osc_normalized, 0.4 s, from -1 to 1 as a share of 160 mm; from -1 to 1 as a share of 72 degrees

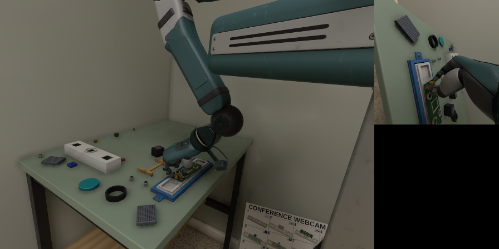R 322 114 838, 34 -24 -91, 59 81 0, 6, tips 17 31 124, 16 61 125, 7 43 70. Base. Camera -107 387 1133, 79 -55 -26, -55 -83 8

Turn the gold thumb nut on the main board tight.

[0.007, -0.008, 0.001, 0.079, 0.094, -0.144, 1.00, 0.009, 0.035, -0.014, 0.010, -0.044, -0.018, 0.000, -0.001, -0.018, 0.000, 0.000, 0.000]
